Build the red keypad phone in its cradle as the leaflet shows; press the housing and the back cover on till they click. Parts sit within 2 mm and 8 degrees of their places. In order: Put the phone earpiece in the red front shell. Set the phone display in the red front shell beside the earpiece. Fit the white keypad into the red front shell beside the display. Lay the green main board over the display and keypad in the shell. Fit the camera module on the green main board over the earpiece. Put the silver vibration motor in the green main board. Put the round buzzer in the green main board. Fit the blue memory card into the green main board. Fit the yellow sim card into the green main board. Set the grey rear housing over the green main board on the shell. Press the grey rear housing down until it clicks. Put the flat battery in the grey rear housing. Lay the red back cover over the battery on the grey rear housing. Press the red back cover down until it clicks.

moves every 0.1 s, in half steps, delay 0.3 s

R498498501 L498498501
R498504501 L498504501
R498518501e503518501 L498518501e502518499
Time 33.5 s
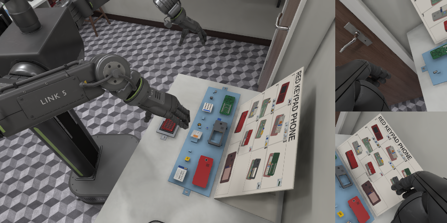C552 R490614332500600500600500497081t513490603i518589604m503590605r489590602l476588586e404566290 L515640447500600500400500503081t513510603i518411604m503410605r489410602l476412586e448592510

R498536501e503536501 L498536501e502538499
R498554501e503552501 L497554499e502554499
R498564501e503558501 L497566499e502562499
R497566499e503560501 L498566501e502564499
R496562500e502560499 L498562501e502562499
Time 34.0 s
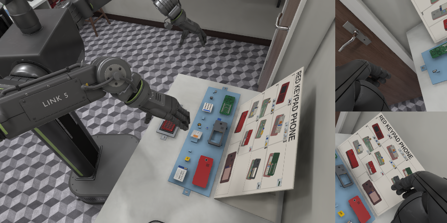C552 R490617332500600500600500497081t513490603i518589604m503590605r489590602l476588586e404568290 L515642447500600500400500503081t513510603i518411604m503410605r489410602l476412586e448594510

R496550500e501556502 L498550501e500556500
R496534502e501544502 L498534501e499544498
hold
hold
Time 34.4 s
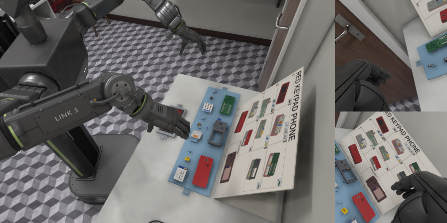C552 R490626332500600500600500497081t513490603i518589604m503590605r489590602l476588586e404578290 L515652447500600500400500503081t513510603i518411604m503410605r489410602l476412586e448604510

hold
hold
hold
Ri499500500m500493500r500498500
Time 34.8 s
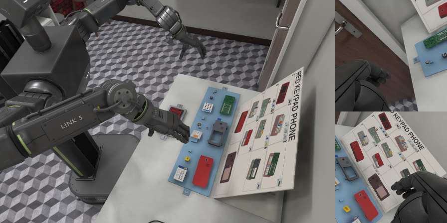C552 R490632332500600500600500497081t513490603i518589604m503590605r489590602l476588586e404583290 L515657447500600500400500503081t513510603i518411604m503410605r489410602l476412586e448609510

Ri497500500m500474495r500479500l501492504
Ri496500500m501456478r501454487l503466504
Ri496500500m502458461r502451465l506448486
Rm501476465r502469455l505458463
Rr501491471l502481464
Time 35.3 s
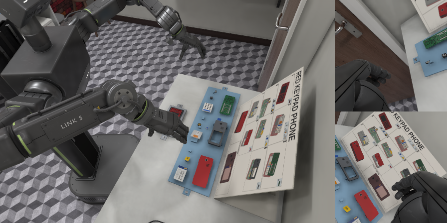C552 R490632332500600500600500497077t513490603i516589604m503570603r489575603l477582589e404583290 L515657447500600500400500503081t513510603i518411604m503410605r489410602l476412586e448609510

Rr500499488l500499480
Rm500500498r500500496l500501493
Rr500500498l500500497 B500500498
Rr500500499 B500500489
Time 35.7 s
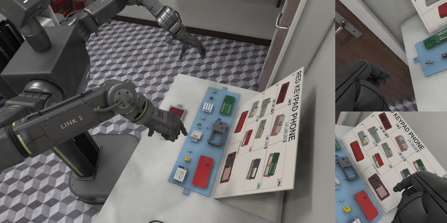C552 R490632332500600500600500497061t513489603i513589604m505537564r491534559l482532555e404583290 L515657447500600500400500503081t513510603i518411604m503410605r489410602l476412586e448609510

B500500474
Rl501500499 B500500457
B500500443
B500500435
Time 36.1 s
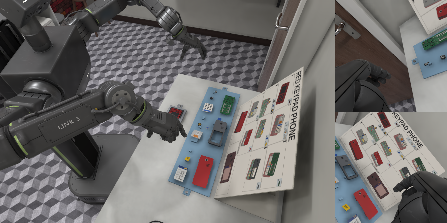C552 R488632330500600500600500495061t513489603i513589604m505537563r491534556l482533551e402583289 L516657444500600500400500505081t513510603i518411604m503410605r489410602l476412586e449609509

B500500432
B500500435
B500500443
B500500456
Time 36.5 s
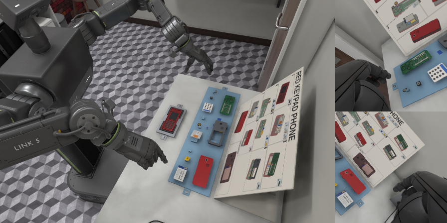C552 R474632311500600500598500478061t513489603i513589604m505537563r491534556l482533550e384583286 L520657419500600500402500522081t513510603i518411604m503410605r489410602l476412586e464609496

B500500473
R499498503
hold
hold
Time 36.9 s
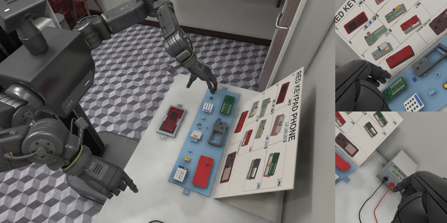C552 R458632297500600500593500464061t513489603i513589604m505537563r491534556l482533550e363583286 L520657396500600500407500536081t513510603i518411604m503410605r489410602l476412586e477609480

hold
hold
hold
Lm500502500
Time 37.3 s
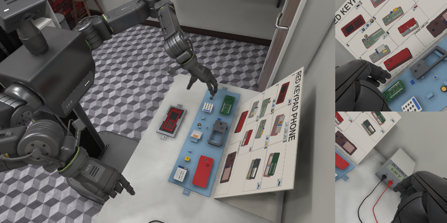C552 R457632296500600500593500463061t513489603i513589604m505537563r491534556l482533550e361583287 L520657396500600500407500537081t513510603i518411604m503410605r489410602l476412586e479609478

Li498500500m500517498r500511501l500503502
Li496500500m500540486r500539494l501520506
Li496500500m501546466r501551474l505547495
Li497500500m502532462r502539459l506550470
Lm501512473r502517462l504530461
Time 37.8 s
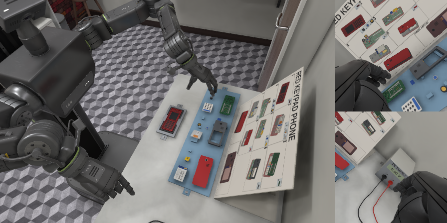C552 R457632296500600500593500463061t513489603i513589604m505537563r491534556l482533550e361583287 L520657395500600500407500537081t513510603i517411604m503416605r490413603l476413586e479609478

Lr500503479l501507473
Lr500500493l500499489
Lt500499500i500501500r500500498l500499495
L507506512500482500500t500494501i500506501
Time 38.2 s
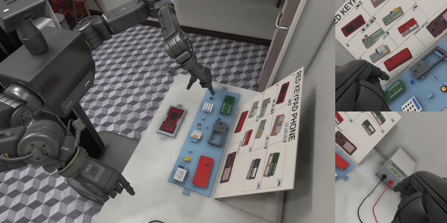C552 R457632296500600500593500463061t513489603i513589604m505537563r491534556l482533550e361583287 L520657395500600500407500537061t513510603i513411604m505462569r491465569l482466570e479609478

L517518527500458500500t500491499i500511497e502488487
L530530543500434500500t500488494i500514489e503472476
L537538553500418500500t500487488i500513487e502454465
L539544556502410499500t500489488i500510491e503448451
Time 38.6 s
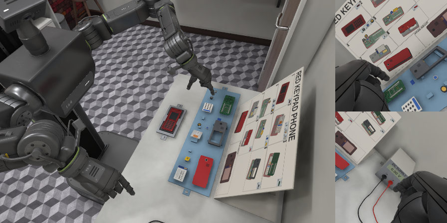C552 R457632296500600500593500463061t513489603i513589604m505537563r491534556l482533550e361583287 L520657396500600500406500535057t513508604i513414604m505463562r491466556l482467550e479609478

L540546558502408499500t501489492i501510496e505450438
L541546560502406499500t500490497i501510499e506454426
L543546559501406497500t500494499i500505500e508474427
L543548559501406497500i500505501e511488424
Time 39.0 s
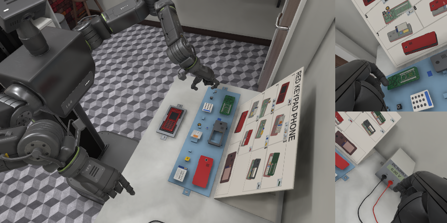C552 R457632296500600500593500463061t513489603i513589604m505537563r491534556l482533550e362583287 L525663403499600500400499496032t513492594i513432592m505463562r491466556l482467550e479604474

L540548558502406499500i500503500e515504422
L539550556502406499500t500499500e515514422
L538552554502406499500t501496500e516530421
L533558548502408499500t501496500e515540415
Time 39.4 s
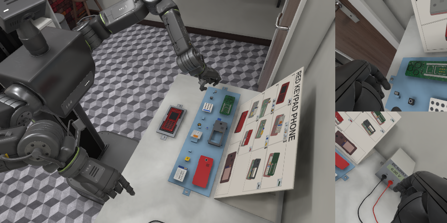C552 R457632296500600500593500463061t513489603i513589604m505537563r491534556l482533550e361583287 L532671412499600499415499447018t513483591i514441592m505463562r491466556l482467550e480599463

L526562540501412497500t501497499i501504499r500500499e513548414
L517550527499432498500t500501500i500501500e509542432
L509530516t500499499i500502499
L501512506499484498500t500499500i500498500
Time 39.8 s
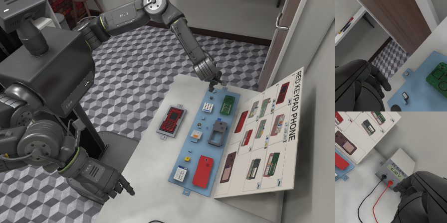C552 R457632296500600500593500463061t513489603i513589604m505537563r491534556l482533550e361583287 L539680421499600500453499412014t514480591i514443592m505463562r491466556l482467550e483602451

hold
hold
hold
hold
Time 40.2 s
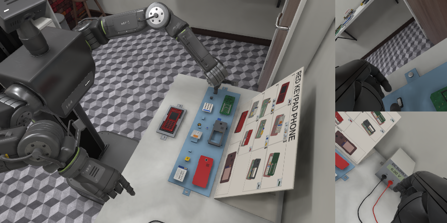C552 R457632296500600500593500463061t513489603i513589604m505537563r491534556l482533550e361583287 L541687424500600499481499402012t514478590i515444591m505463562r491466555l482467550e484607443

L500510500500498500500
L500520500
L500524500501496502500
L500522500503498501500
hold
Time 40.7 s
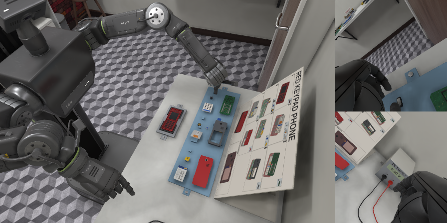C552 R457632296500600500593500463061t513489603i513589604m505537563r491534556l482533550e361583286 L541687424500600499481499402012t514478590i515443591m505463562r491466555l482467550e484607442

hold
hold
hold
hold
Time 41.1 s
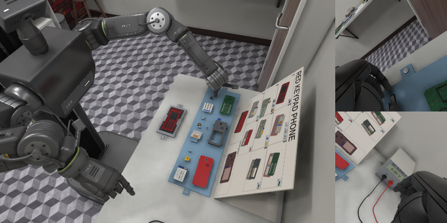C552 R457632296500600500593500463061t513489603i513589604m505537563r491534556l482533550e361583286 L541691424499600500483500401012t514478590i515443591m505463562r491466555l482467550e484610441

L498500501t500498501i500502501
Lt500495500i500504500
Li500504500
Li500505500
Li500504500
Lt500499500i500504500
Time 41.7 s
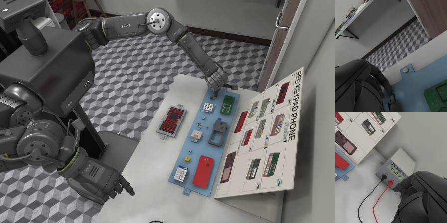C552 R457632296500600500593500463061t513489603i513589604m505537563r491534556l482533550e361583286 L541691423500600501483500401009t514476591i515445591m505463562r491466555l482467550e484611441

Lt500498500i500504500
Lt500501500i500501500
Lt500500499i500501499m500500498r500500499l501500499
Lt500498499i500503499r500500498l501500498
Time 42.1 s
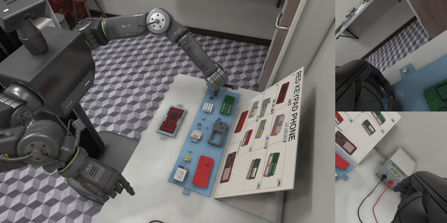C552 R457632296500600500593500463061t513489603i513589604m505537563r491534556l482533550e361583287 L541691423500600501483500401004t514473590i515449591m505464562r491466555l482467550e484611441

Lm500500497r500500498
Li500502500r500500498
Lr500499498l500500499
hold
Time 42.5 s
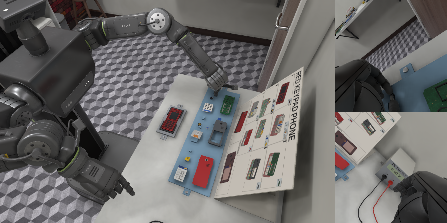C552 R457632296500600500593500463061t513489603i513589604m505537563r491534556l482533550e361583287 L541691423500600500483500401004t514473590i515450591m505464560r492466554l482467548e484611441

Lt501498499
L498492501500502500500
L498478501500506500500
L488464495500522500500
L471454484500542500500
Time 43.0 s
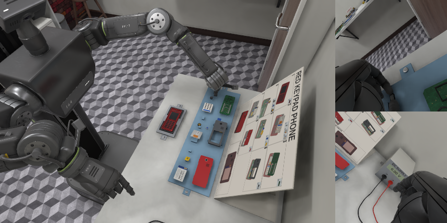C552 R457632296500600500593500463061t513489603i513589604m505537563r491534556l482533550e361583287 L541691423500600501483500401004t514474590i515450591m505464559r492466552l482467547e484611441

L449456473498562501500
L433466464498576501500
L423478458498582501500
L419488455499584503500e483456543
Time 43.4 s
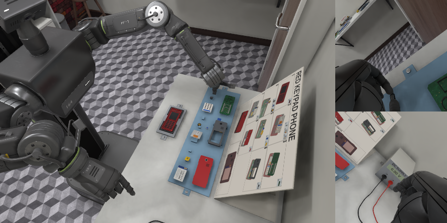C552 R457632296500600500593500463061t513489603i513589604m505537563r491534556l482533550e361583287 L539686422500600501469501405004t515473590i515450592m505464559r492466552l482467547e483606443

L418492453499584503500e487474548
L418496453499584503500e493490554
L418498453498584501500e496504556
L418498453498582501500t500498500i501503499e500518559
